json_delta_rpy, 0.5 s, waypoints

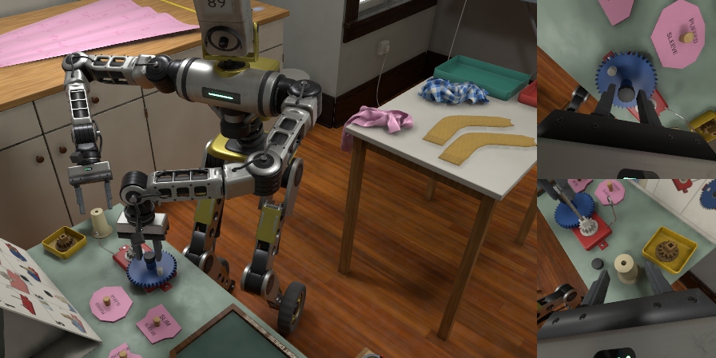R 405 -256 75, 53 43 -73, 64 -77 0, 62. L 504 -14 75, 0 0 -100, 31 -95 0, 38. Base. Camera 1176 589 931, -74 -31 -59, -39 92 0

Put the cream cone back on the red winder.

{"right": {"position": {"x": 23.5, "y": 19.7, "z": -32.4}, "rotation": {"roll": 0.1, "pitch": 0.1, "yaw": 0.0}, "grip": 0.20}, "left": {"position": {"x": -9.8, "y": 14.0, "z": 48.5}, "rotation": {"roll": -3.6, "pitch": -6.3, "yaw": -11.1}}}
